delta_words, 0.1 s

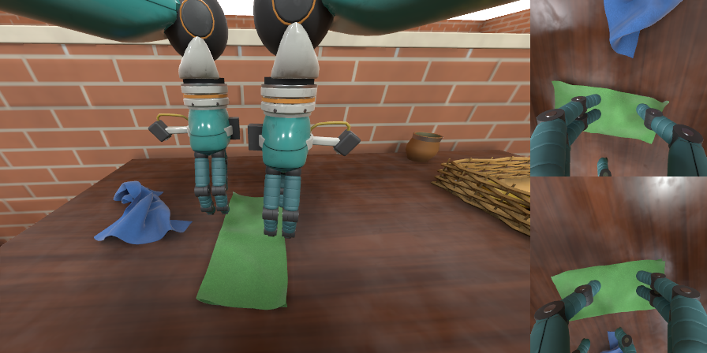R 25 180 214, 0 100 0, -13 0 -99, 49, tips 0 -34 146, 12 32 147, -12 32 147. L -80 180 261, 0 100 -2, -7 2 100, 49, tips 0 34 145, 12 -32 147, -12 -32 147. Base. Head 0 29. Camera 260, 0 48 88, 100 0 0

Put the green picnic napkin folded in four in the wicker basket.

R left 1 down 5 away 20 ccw 5 open 1t500500500i500500500m500500500 L right 6 down 4 near 17 cw 5 open 1t500500500i500500500m500500500
